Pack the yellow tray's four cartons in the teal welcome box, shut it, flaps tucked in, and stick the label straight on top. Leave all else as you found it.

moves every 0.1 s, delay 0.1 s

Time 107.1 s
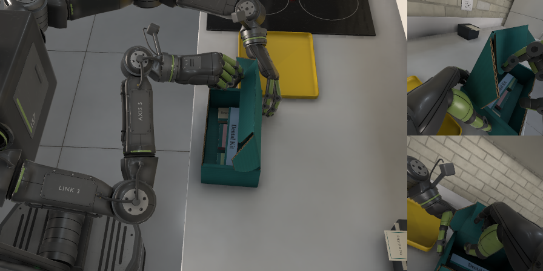C554 R517720449561578512579440493031t515515624i515578625m506544574r490540566l479539560e464734377 L530741452456567440420501560096t515512623i521401626m504394626r487393622l472396602e464717528

hold
Li500507502
hold
Ri499502500 Li500506501
Li500505501
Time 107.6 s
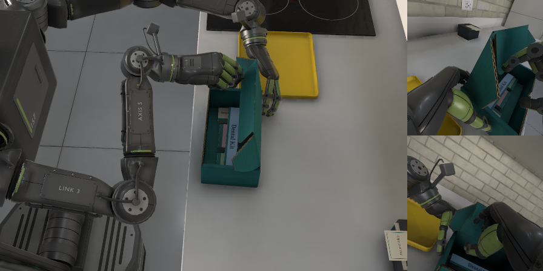C554 R517720449561578512579440493031t515515624i515578625m506544574r490540566l479539560e464734377 L530741452456567440420501560096t515512623i521401626m504394626r487393622l472396602e464717528

Li500504501
Ri500502500 Li500504501
hold
Li500503500
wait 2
Li500505501
Li500506502
Li500507502
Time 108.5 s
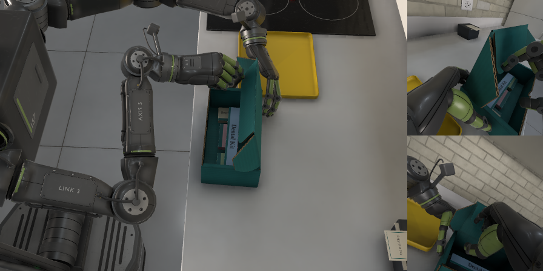C554 R517720449561579512579440493031t515515624i515579625m506544574r490540566l479539560e464734377 L530741452456567440420501560096t515512623i521401626m504394626r487393622l472396602e464717528

Li500505501
hold
Li500504501
Li500504501
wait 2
Li500504501
hold
Li500503501
hold
Li500503500
Li500503500
Li500502500
